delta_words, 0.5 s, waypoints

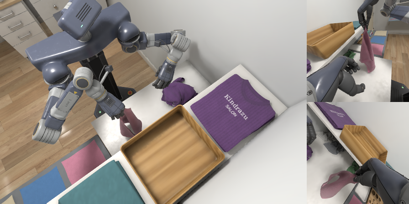R -159 814 282, 0 100 0, 81 0 -59, 0, tips 16 44 125, 22 56 127, 4 49 127, -12 47 122, -28 49 109. L 11 885 483, -41 91 7, 16 0 99, 45, tips 15 -17 124, 21 -76 125, 4 -77 125, -13 -77 122, -28 -79 109. Base. Camera 1286, 0 93 37, 100 0 0

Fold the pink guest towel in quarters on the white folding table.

R right 8 up 1 near 10 open 1t506548471i496468484m501485491r500500500l500500500 L right 0 open 1t500500500i500500500m500500500r500500500l500500500 B489500500
